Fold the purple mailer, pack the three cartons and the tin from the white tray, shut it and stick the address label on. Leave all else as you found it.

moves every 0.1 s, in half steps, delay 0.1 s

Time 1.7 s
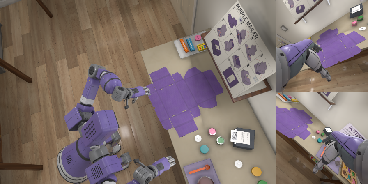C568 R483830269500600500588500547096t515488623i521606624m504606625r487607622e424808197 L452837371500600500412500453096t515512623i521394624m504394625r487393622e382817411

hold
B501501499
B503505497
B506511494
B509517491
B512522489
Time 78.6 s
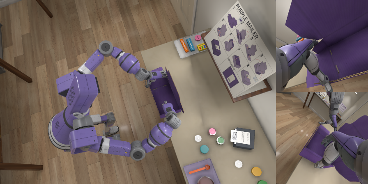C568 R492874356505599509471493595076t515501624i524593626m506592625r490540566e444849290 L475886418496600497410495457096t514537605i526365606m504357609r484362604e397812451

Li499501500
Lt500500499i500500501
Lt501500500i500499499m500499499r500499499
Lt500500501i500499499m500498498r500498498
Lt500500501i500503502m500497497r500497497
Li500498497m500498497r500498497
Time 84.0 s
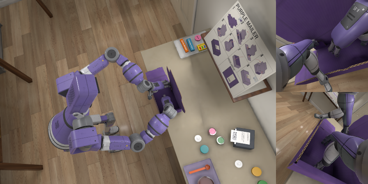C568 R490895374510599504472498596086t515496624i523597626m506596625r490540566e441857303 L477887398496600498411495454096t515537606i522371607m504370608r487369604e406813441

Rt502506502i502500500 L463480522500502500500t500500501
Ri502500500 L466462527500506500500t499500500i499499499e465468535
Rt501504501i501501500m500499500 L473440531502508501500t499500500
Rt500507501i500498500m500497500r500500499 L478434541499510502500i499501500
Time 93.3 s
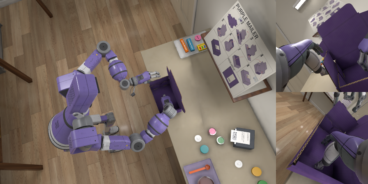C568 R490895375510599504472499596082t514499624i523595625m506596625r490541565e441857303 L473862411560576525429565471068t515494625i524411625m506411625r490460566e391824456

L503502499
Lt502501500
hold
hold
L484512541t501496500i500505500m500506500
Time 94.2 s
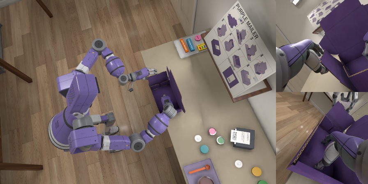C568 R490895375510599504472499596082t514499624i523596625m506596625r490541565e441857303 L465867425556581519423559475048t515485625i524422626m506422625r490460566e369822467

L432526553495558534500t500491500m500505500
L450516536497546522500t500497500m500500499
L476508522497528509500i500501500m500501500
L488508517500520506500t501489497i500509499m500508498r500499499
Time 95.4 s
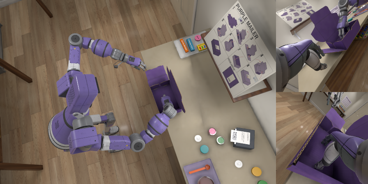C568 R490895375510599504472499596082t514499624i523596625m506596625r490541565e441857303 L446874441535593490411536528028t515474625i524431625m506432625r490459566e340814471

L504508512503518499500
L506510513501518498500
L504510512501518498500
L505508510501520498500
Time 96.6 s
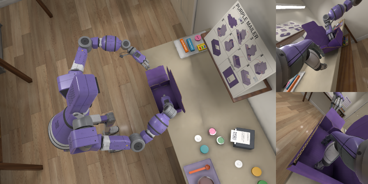C568 R490895375510599504472499596082t514499624i523596625m506596625r490541565e441857303 L458881446543585471445551567027t515474625i523432625m506432625r490459566e360831469

L544488456490524484500e553540480
L532480447489518490500e537534483
L527478444488514492500e528532484
L526480441486514491500e527536482
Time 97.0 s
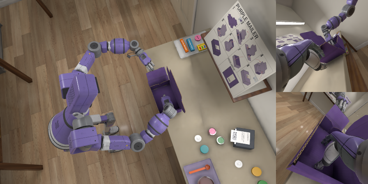C568 R490895375510599504472499596082t514499624i523596625m506596625r490541565e441857303 L467877436546577456463562570027t515474625i523432625m506432625r490459566e369839465

L526486439485512493500e528540478
L526492439485508493500e525542477
L526498441485506493500m501499500e521544473
L523504444487504494500e520546471
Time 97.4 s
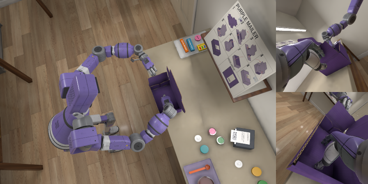C568 R490895375510599504472499596082t514499624i523596625m506596625r490541565e441857303 L472874422546569444472571565027t515474625i523432625m506432625r490459566e375848459

L522512446489502496500e518544470
L521518456494502498500e518536472
L519526468509504505500m499500500e522520478
L516530482525508513500i501496501e529494489
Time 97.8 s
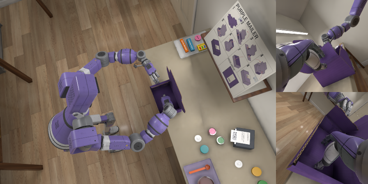C568 R490895375510599504472499596082t514499624i523596625m506596625r490541565e441857303 L475876411546565439476575561026t515474625i523434624m507431625r490459566e379856453

L514526484544508519500
L511520480558508521500
L506520481564502517500t500500499i500499501
L504526482568498510500
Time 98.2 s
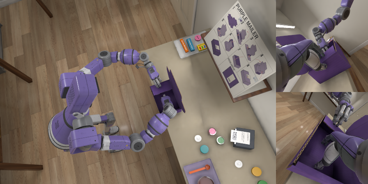C568 R490895375510599504472499596082t514499624i523596625m506596625r490541565e441857303 L477881409534586463472547584031t515476625i524430625m506431625r490459566e385846455

L502530486569496502500t501498499i500501500
L502532488569496495500t501497500e520444504
L499534489568498491500t501496500i500503500e521450499
L498532493563500489500t501495500i500503500e524468491
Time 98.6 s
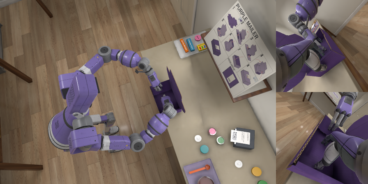C568 R490895375510599504472499596082t514499624i523596625m506596625r490541565e441857303 L477886407536592511470500595032t514478624i524429626m506431625r490459566e389834455

L501520498541502490500e517480493
L502508501t501495499i500503499e508496496
L502502501503500499500
Lt501494499
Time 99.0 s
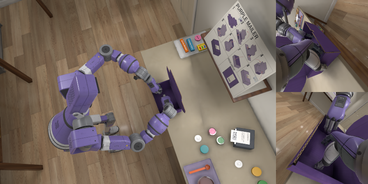C568 R490895375510599504472499596082t514499624i523596625m506596625r490541565e441857303 L477889407542585532470480593030t515476625i524431626m506431625r490459566e391832455

hold
Lt501497500m500502500
L501502503496500499500t500499500i500501500m500505500
L501502504491500497500
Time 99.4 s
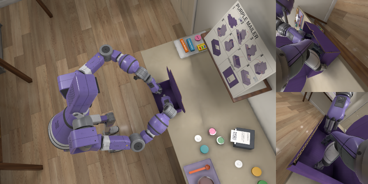C568 R490895375510599504472499596082t514499624i523596625m506596625r490541565e441857303 L477889407543585532469481593029t515477625i524431626m506433625r490459566e391833455

L501502504489500496500m500505500
L500502506487500496500t500499500m500505500
L500502506487500496500t501488497i499506498m500504498r500500499
L502502507489500496500t502476493i498512497m500510495r500500497
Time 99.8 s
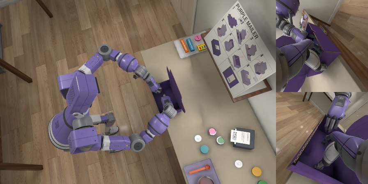C568 R490895375510599504472499596082t514499624i523596625m506596625r490541565e441857303 L477889408545586523469491595025t515475624i524432625m506437626r490459566e387835457

L500502506489500496500t503467488i498516495m499515492
L501502504487500496500t503471489r500500497
L501502503487500496500t503478492i499510497m500511495r500500497
L501502503487500496500t503480493
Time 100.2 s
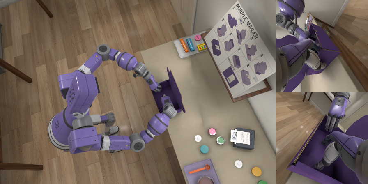C568 R490895375510599504472499596082t514499624i523596625m506596625r490541565e441857303 L476890409548587515469501595017t515469623i524436624m505439624r490459562e384837459

L501502503489500496500t503478492i498511497m500512495r500499497
L499502502489500496500t503475490i498512496m499514494
L499502504487500496500t504474489i498513495m499515493r500499497
L501502504487500496500t504476491i499512496m499514494
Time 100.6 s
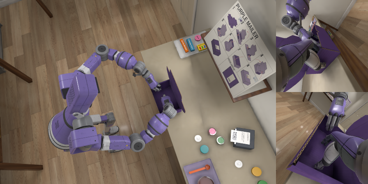C568 R490895375510599504472499596082t514499624i523596625m506596625r490541565e441857303 L476889409550586507469511594015t514468623i523437624m506438625r490458558e381839460

L501502504487500496500t503484495i499508498m500511495r500499498
L501502504489500496500t504482493i499509497m500512494r500499498
L501502503492500497500t504479492i498510497m500513493
Lt505476491i498511496m499515493
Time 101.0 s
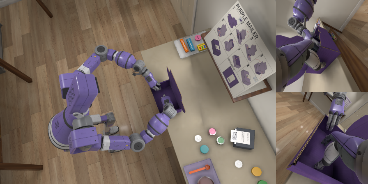C568 R490895375510599504472499596082t514499624i523596625m506596625r490541565e441857303 L476889410553585500469519593013t514466622i523438624m507438625r490457556e378842460

Lm499515492
Lt505475491i498513496m498518492
hold
L503502497506500502500e508486501
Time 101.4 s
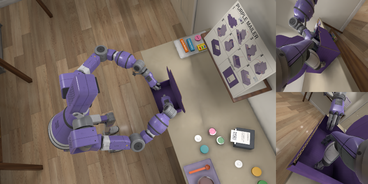C568 R490895375510599504472499596082t514499624i523595625m506596625r490541565e441857303 L476890410553585500469519593005t514463622i522444623m504443624r490457555e378842460

L504502493518500504500t506475489i499508497m501514493
L504502493525500506500
L503504492527500507500
L503506492529500507500
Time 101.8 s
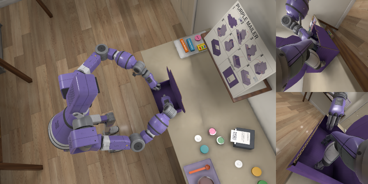C568 R490895375510599504472499596082t514498624i523595625m506596625r490541565e441857303 L476890410550585514469502595004t515463623i522445623m506445624r490457555e382836459

L503506492529500507500
L503508492529500507500
L502508494529500507500
L501506496513500504500t503474488i500507498m499511495
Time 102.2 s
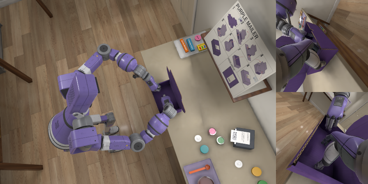C568 R490895375510599504472499596082t514499624i523595625m506596625r490541565e441857303 L476890410546582532469480593004t516464623i522445623m506446623r490457555e388833457

L500506500490500499500
L499504502474500496500
L499504502470500494500
L499504502470500494500
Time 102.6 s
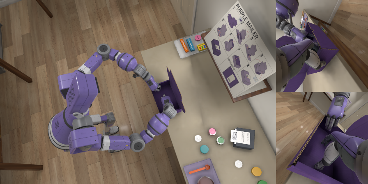C568 R490895375510599504472499596082t514499624i523595625m506596625r490541565e441857303 L476890410548585521469494595004t515464623i523445623m506446624r490457555e385835458

L499504502468500496500e476516509
L502504501476500496500
hold
hold
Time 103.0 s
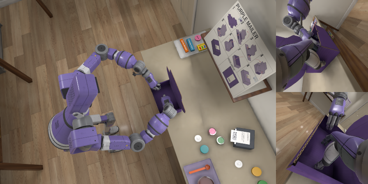C568 R490895375510599504472499596082t514499624i523595625m506596625r490541565e441857303 L476889410551586507469510595004t515463623i523445624m507444624r490457555e381838460

L503504499499500504500t503474488i499506497m498513492
L504502499494500517500
L508498501492502531500
L510496501489504539500t505475489m502513494
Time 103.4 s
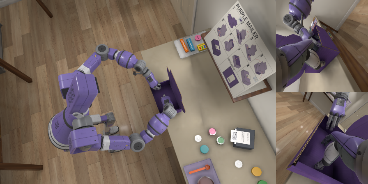C568 R490895375510599504472499596082t514499624i523595625m506596625r490541565e441857303 L476890410540592504469509595004t513463622i524444623m503444624r490457555e384837458

L509496503489504541500
L509494503489502539500
L508498503490502537500
L506506502492502523500t503473488i498510497m498516492
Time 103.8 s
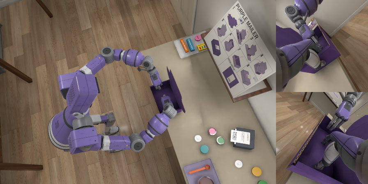C568 R490895375510599504472499596082t514499624i523596625m506596625r490541565e441857303 L476889410512599496469507595004t515463623i524444623m507444624r490457555e395836450

L503518503
L501526503
L501534503t504471487i498508497m500514493
L501536504i497511495m500513493
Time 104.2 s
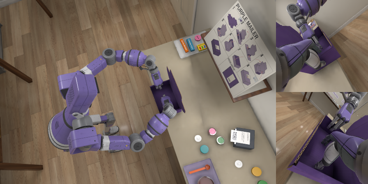C568 R490895375510599504472499596082t513499624i523596625m506596625r490541565e441857303 L477889410511599495470508595004t515464623i523446624m506446624r490457554e396837449

hold
hold
L501534504t503479492i499507497m501510495
L501532504t501494498i500502499m501503498r500500501
